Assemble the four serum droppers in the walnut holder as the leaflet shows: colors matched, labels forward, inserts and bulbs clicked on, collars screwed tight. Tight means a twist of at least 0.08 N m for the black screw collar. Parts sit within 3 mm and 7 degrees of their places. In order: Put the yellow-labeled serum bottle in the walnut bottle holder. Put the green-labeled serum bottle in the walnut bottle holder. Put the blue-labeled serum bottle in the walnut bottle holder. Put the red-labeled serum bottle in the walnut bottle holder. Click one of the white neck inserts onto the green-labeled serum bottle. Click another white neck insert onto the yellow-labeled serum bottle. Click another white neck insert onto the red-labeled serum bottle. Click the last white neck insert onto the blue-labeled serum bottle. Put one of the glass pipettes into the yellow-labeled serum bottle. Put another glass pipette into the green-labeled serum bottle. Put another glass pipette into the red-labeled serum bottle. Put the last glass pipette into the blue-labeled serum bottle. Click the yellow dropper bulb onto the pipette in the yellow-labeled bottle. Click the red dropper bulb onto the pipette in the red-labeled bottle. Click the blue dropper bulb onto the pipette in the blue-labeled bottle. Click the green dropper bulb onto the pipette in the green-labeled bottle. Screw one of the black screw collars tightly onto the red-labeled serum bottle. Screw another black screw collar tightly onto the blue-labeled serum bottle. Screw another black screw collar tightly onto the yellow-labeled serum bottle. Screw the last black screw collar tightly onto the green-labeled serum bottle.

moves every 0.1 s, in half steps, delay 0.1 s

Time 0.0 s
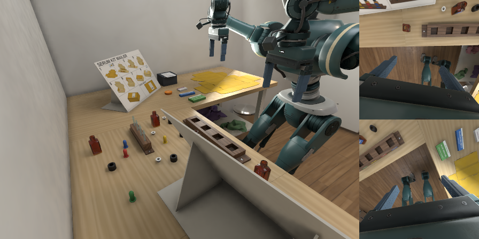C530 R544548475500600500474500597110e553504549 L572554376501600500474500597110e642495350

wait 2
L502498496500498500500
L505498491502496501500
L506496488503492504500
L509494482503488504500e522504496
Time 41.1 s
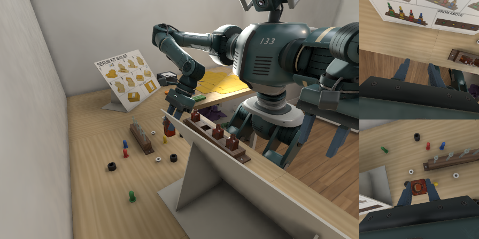C530 R488589391456585473448500586033e481520471 L575570333500600500451500587047e647534322

R583510560501502498500
R581514564
R581518564500502500500
R579520563e509506470
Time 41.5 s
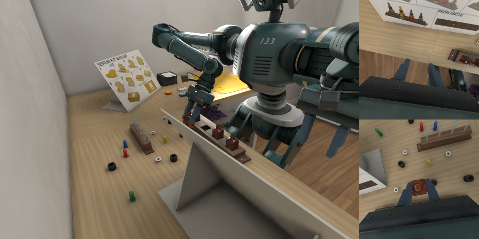C530 R508592406455585473450500586033e481520471 L575570333500600500451500587047e647534322

R575522558503502499500
R562522541
R545520523
R523512509
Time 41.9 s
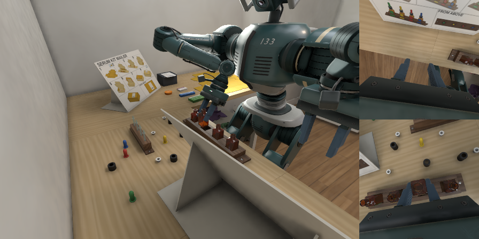C530 R522596417455586475451500587033e483522463 L575570333500600500451500587047e647534322

hold
R500500500
hold
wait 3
R499508502
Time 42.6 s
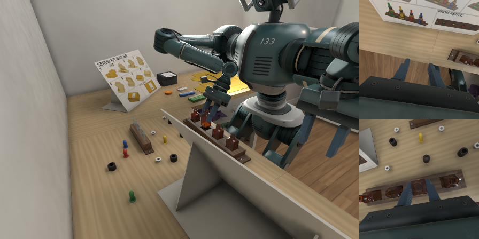C530 R524597418455586475451500587033e484524461 L575570333500600500451500587047e647534322

R499516502
R499522502
R499526502
R500526500
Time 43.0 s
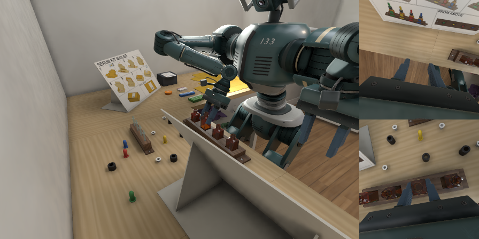C530 R524601418455586475450500587033e484526460 L575570333500600500451500587047e647534322

R500522500
R500516500
R500512500
hold
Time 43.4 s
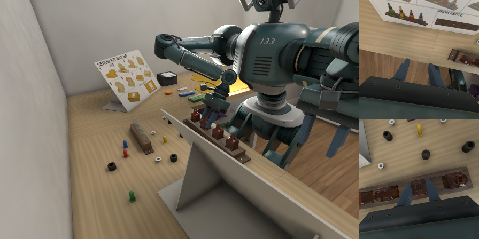C530 R524605418455586475451500587033e484529459 L575570333500600500451500587047e647534322

hold
R500504500500500500514
hold
hold
hold
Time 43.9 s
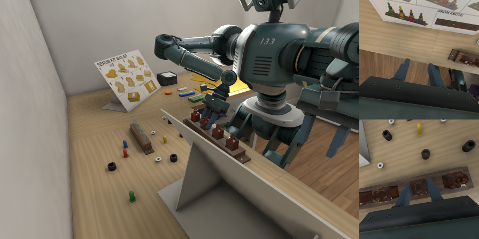C530 R524606418455586475451500587044e484530459 L575570333500600500451500587047e647534322

hold
hold
R500476500
R500448500
R501426498502500497500
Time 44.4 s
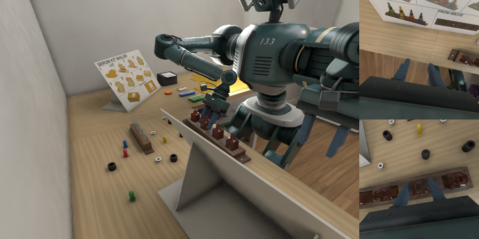C530 R524604418455586475451500587047e484528459 L575570332500600500451500587047e647534322

R500416496504502493489
R497432482505500489500
R495462466507500485500
R491496443512500481500
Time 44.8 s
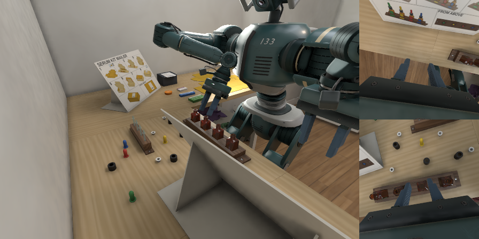C530 R524588416459588477451500587037e483518465 L575570333500600500451500587047e647534322

R487522422516500474500
R487542414516500470500
R487554414517500468500
R487562414517500468500
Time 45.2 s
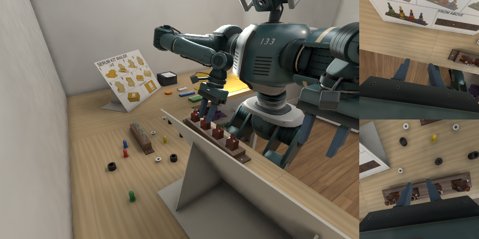C530 R522591401476596487451500587036e484523462 L575570332500600500451500587047e647534322

R489562418516500470500
R490550435511500479500
R494536456507500485500
R498520477
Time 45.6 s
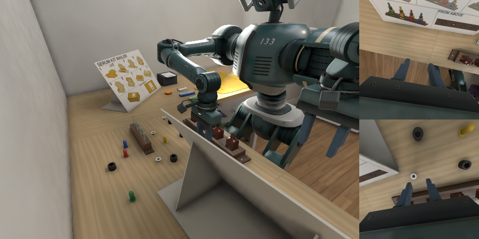C530 R519603384497600499451499587036e488535451 L575570332500600500451500587047e647534322

hold
hold
hold
hold
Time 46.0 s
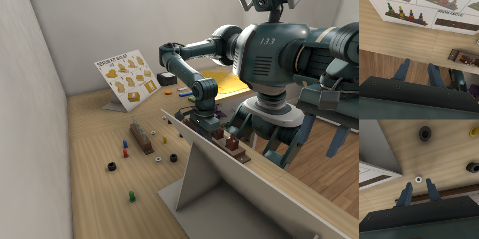C530 R519605381500600500451500587036e489537449 L575570333500600500451500587047e647534322

hold
hold
R501514498
R499528497
R501534498
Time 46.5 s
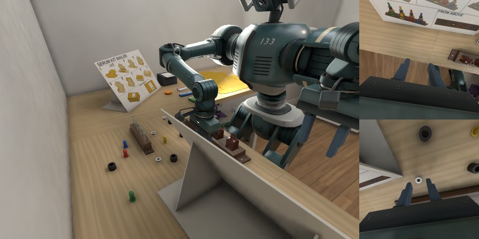C530 R519607381500600500451500587036e489538449 L575570333500600500451500587047e647534322

R501532498
R500526500
R500518500
R500510500
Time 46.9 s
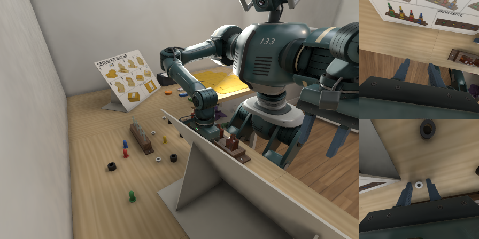C530 R519613381500600500451500587036e490541448 L575570333500600500451500587047e647534322

hold
hold
R500500500500500500474
hold
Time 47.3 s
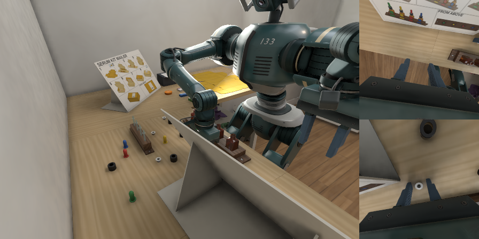C530 R519614381500600500451500587036e490542448 L575570333500600500451500587047e647534322

hold
hold
hold
hold
R500500500500500500492
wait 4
R503476499
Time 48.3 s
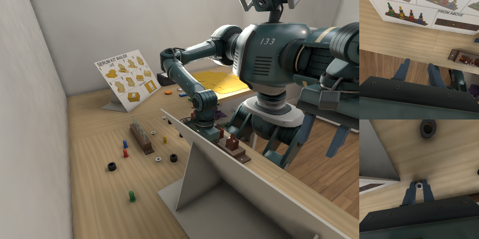C530 R519614381500600500451500587018e490542448 L575570333500600500451500587047e647534322

R509452501
R527430502
R546418505
R566416508
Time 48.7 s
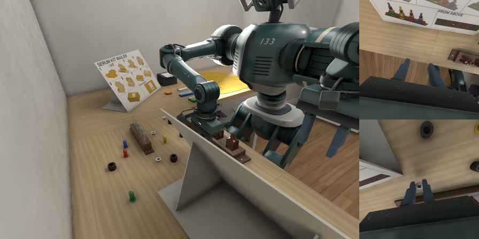C530 R522605381500600500451500587018e490537448 L575570333500600500451500587047e647534322

R575424508
R575446508
R570472508
R553498505
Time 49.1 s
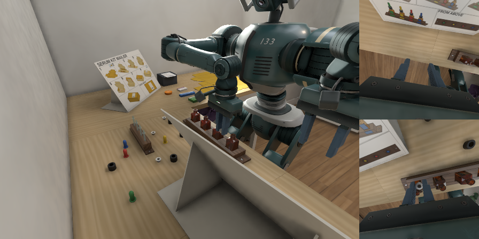C530 R537590383499600500451500587018e493529444 L575570333500600500451500587047e647534322

R536514503
R518514502
R504506500
hold
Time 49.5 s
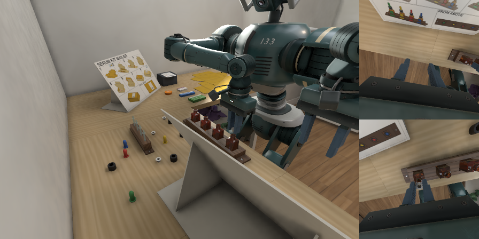C530 R545590384499600500451500587018e496529440 L575570333500600500451500587047e647534322

hold
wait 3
R500506500
R500512500
R500516500
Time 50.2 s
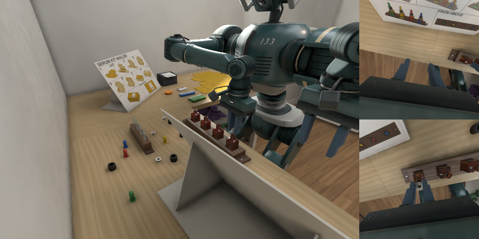C530 R545591384500600500451500587018e496529441 L575570333500600500451500587047e647534322

R500514500
R500512500
R501508498
hold
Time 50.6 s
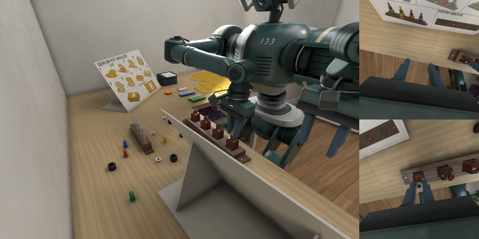C530 R545594384500600500451500587018e496531440 L575570333500600500451500587047e647534322

R500502500
hold
hold
R500500500500500500511
hold
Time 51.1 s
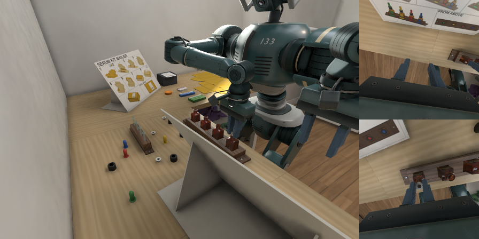C530 R545595384500600500451500587018e496531440 L575570333500600500451500587047e647534322

hold
hold
hold
R502496501
R502492501
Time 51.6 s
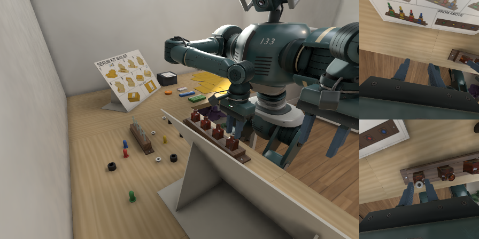C530 R545595384500600500451500587029e496531440 L575570333500600500451500587047e647534322

R500490500
R500490500
hold
hold
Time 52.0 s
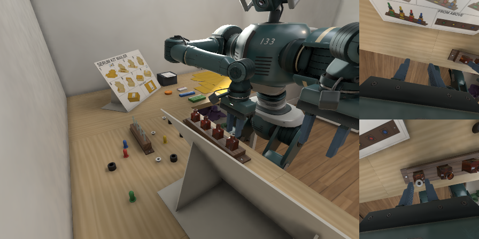C530 R545593384500600500451500587029e496530440 L575570333500600500451500587047e647534322

R500500500500500500480
hold
hold
hold
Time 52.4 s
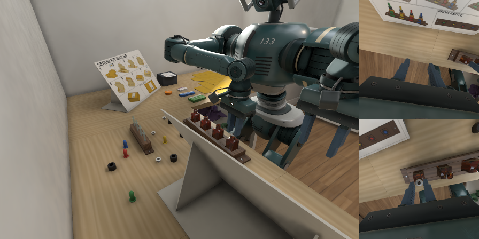C530 R545593384500600500451500587017e496530440 L575570333500600500451500587047e647534322

hold
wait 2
R500506500
R500510500
R500514500
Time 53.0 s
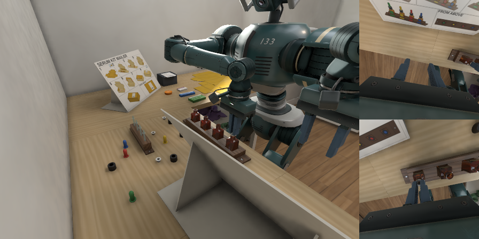C530 R545593384500600500451500587008e496530440 L575570333500600500451500587047e647534322

R500516500
R500520500
R499526502
hold
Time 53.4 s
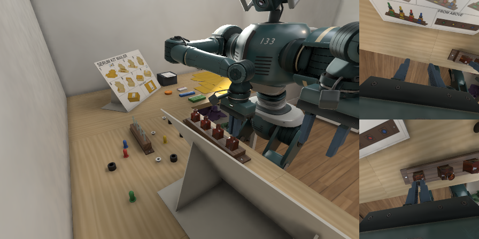C530 R545594384499600500451500587008e496531440 L575570333500600500451500587047e647534322

hold
R500514500
R500502500501500498518
R500496500
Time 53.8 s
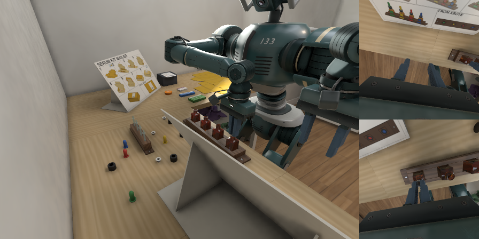C530 R545594384500600500451500587008e496531440 L575570333500600500451500587047e647534322

R500492500
hold
R500500500
R500506500
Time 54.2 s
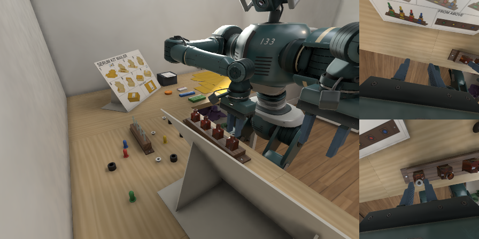C530 R545593384500600500451500587026e496531441 L575570333500600500451500587047e647534322

R500508500
R500506500
R500504500
hold
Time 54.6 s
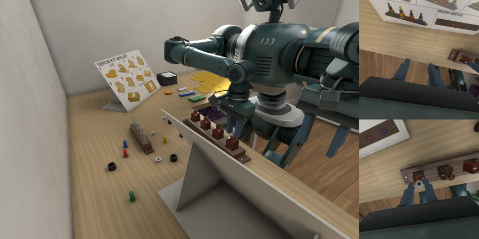C530 R545594384500600500451500587026e496531440 L575570333500600500451500587047e647534322

hold
hold
R500500500500500500489
hold
hold
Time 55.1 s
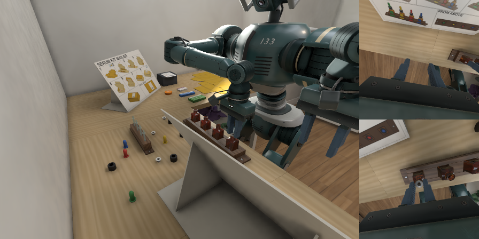C530 R545595384500600500451500587018e496531440 L575570333500600500451500587047e647534322

hold
hold
R500496500
R500494500
R500492500
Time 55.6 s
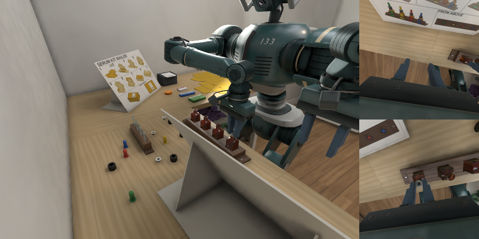C530 R545594384500600500451500587018e496531440 L575570333500600500451500587047e647534322

R500492500
hold
hold
hold
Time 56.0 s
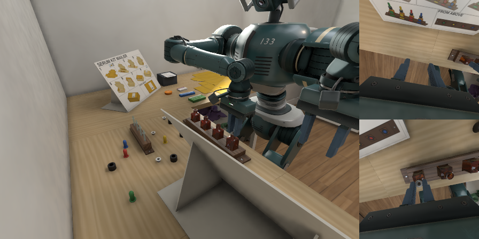C530 R545593384500600500451500587017e496530441 L575570333500600500451500587047e647534322

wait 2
R500504500
R500508500
R500508500
R500506500
hold
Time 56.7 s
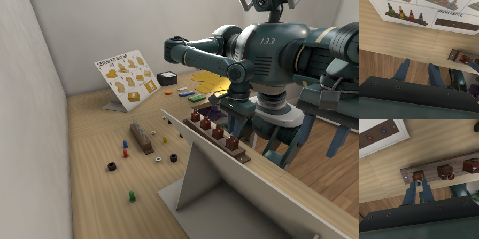C530 R545594384500600500451500587017e496531441 L575570333500600500451500587047e647534322

R500502500500498500509
hold
hold
hold
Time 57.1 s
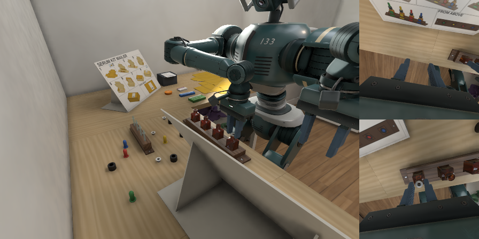C530 R545595384500600500451500587026e495531440 L575570333500600500451500587047e647534322

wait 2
R497484501500500500509
R492470505
R472470515
R448482524
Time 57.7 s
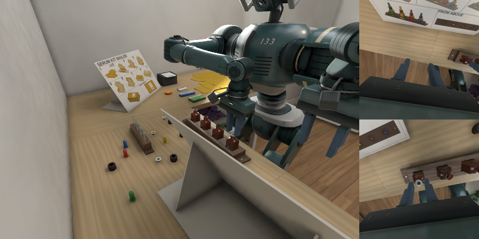C530 R545591384500600500450500587026e495530441 L575570332500600500451500587047e647534322

R420496526
R401510524
R392520516
R392526504
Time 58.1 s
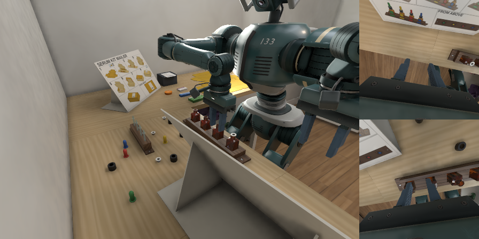C530 R529590389500600500450501587035e487529453 L575570333500600500451500587047e647534322

R395528492
R397530481
R398532470
R400532464
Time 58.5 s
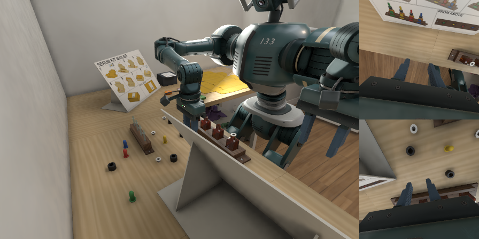C530 R506596388501600500450501587035e484533460 L575570333500600500451500587047e647534322

R404532457
R411530457
R429524466
R452518480501502503500
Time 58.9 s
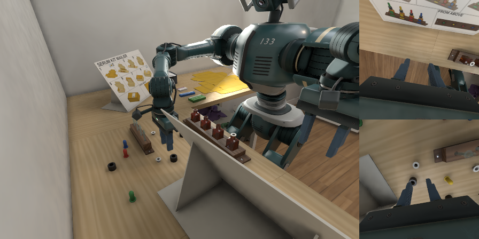C530 R485603379501600500450500587035e486538454 L575570333500600500451500587047e647534322

R476508490
R493502496499500502500
hold
hold
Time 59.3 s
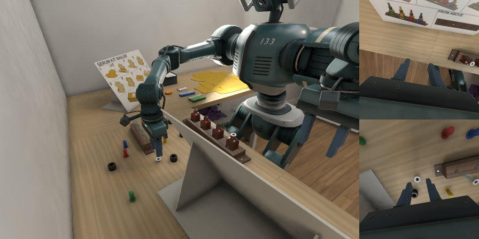C530 R478605376500600500451500587035e489540450 L575570333500600500451500587047e647534322

hold
hold
hold
R500512496
R501526494
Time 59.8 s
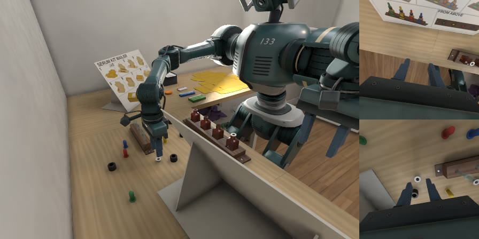C530 R478605376500600500451500587035e489540450 L575570333500600500451500587047e647534322

R501534494
R500532496
R501526498
R501518498
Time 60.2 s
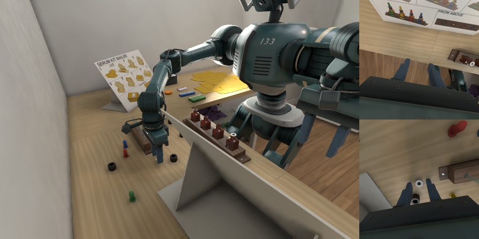C530 R478612375500600500451500587035e490543448 L575570333500600500451500587047e647534322

R500508500
hold
hold
R500500500500500500474
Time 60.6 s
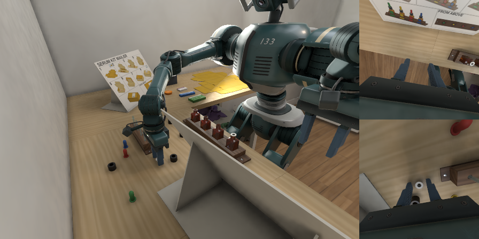C530 R478614375500600500451500587035e490545448 L575570333500600500451500587047e647534322

hold
hold
hold
hold
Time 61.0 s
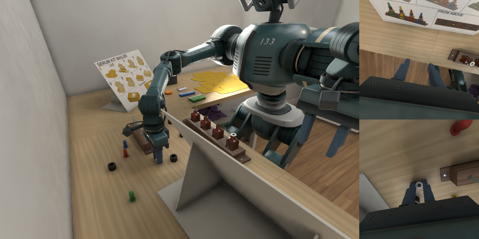C530 R478614375500600500451500587018e490545448 L575570333500600500451500587047e647534322

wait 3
R500482500
R506464501
R523450509
R542446519
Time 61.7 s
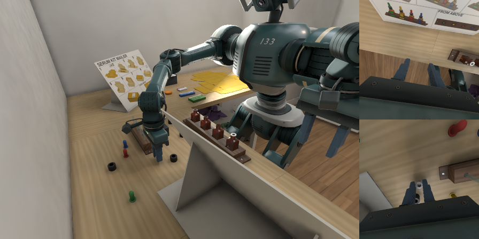C530 R479610375499600500451500587018e490543449 L575570332500600500451500587047e647534322

R562444529
R575448535
R583454537e486464531
R586458539
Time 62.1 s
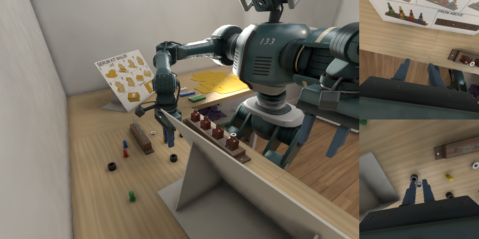C530 R491598381499600499451500587018e485536456 L575570333500600500451500587047e647534322

R588464540
R589468538
R592474541
R592480541
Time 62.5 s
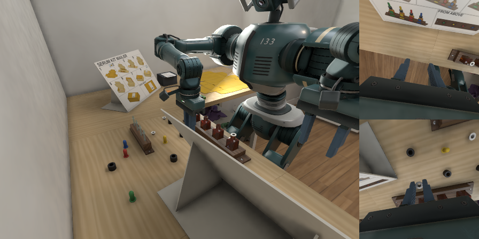C530 R510590390499600500451500587018e484529460 L575570333500600500451500587047e647534322

R592492541
R586502539
R567512529
R545516518
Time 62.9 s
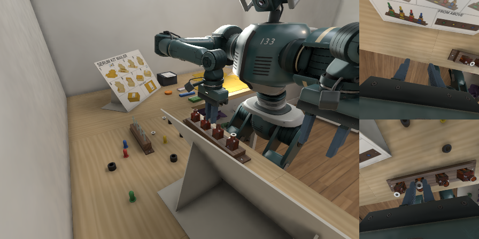C530 R530588399499600500451500587018e484527459 L575570333500600500451500587047e647534322

R523512509
hold
hold
hold
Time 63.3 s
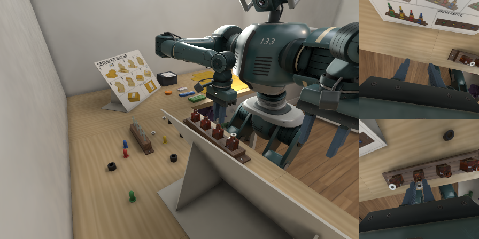C530 R536590401500600500451500587018e485528457 L575570333500600500451500587047e647534322

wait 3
R500506500
R500514500
R500518500
R500516500
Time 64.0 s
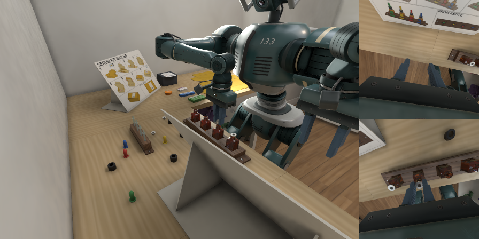C530 R536592402500600500451500587018e485529457 L575570333500600500451500587047e647534322

R500512500
R500508500
R500506500
hold
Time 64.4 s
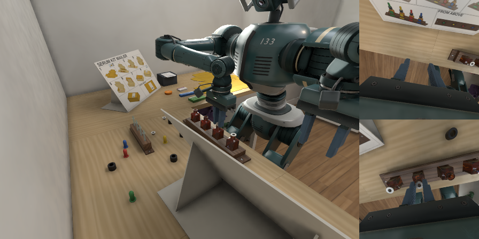C530 R535595401500600500451500587018e485531457 L575570333500600500451500587047e647534322

hold
R500502500500500500511
hold
hold
hold
